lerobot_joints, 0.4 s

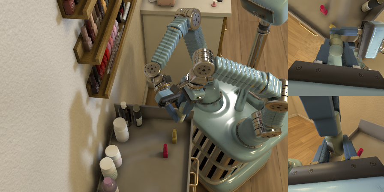R joints -43 4 -26 110 66 56 64, 435 37 151, 13 96 -25, 97 -7 24, 35. L joints -31 15 18 67 -24 100 -154, 423 39 205, 23 -10 -97, -28 -96 3, 32. Torso joints 255. Camera 891 519 1101, -33 -54 -78, -80 59 -7
{"right_j1.pos": -43.0, "right_j2.pos": 4.3, "right_j3.pos": -25.7, "right_j4.pos": 110.4, "right_j5.pos": 66.2, "right_j6.pos": 56.2, "right_j7.pos": 64.2, "right_grip.pos": 37, "left_j1.pos": -31.1, "left_j2.pos": 15.3, "left_j3.pos": 17.9, "left_j4.pos": 66.7, "left_j5.pos": -24.4, "left_j6.pos": 99.6, "left_j7.pos": -153.9, "left_grip.pos": 34, "t1.pos": 254.5}

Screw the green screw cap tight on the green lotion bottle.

{"right_j1.pos": -43.2, "right_j2.pos": 4.0, "right_j3.pos": -25.6, "right_j4.pos": 110.9, "right_j5.pos": 66.3, "right_j6.pos": 55.2, "right_j7.pos": 64.1, "right_grip.pos": 31, "left_j1.pos": -31.2, "left_j2.pos": 15.4, "left_j3.pos": 17.8, "left_j4.pos": 66.7, "left_j5.pos": -24.3, "left_j6.pos": 99.5, "left_j7.pos": -153.2, "left_grip.pos": 0, "t1.pos": 254.5}
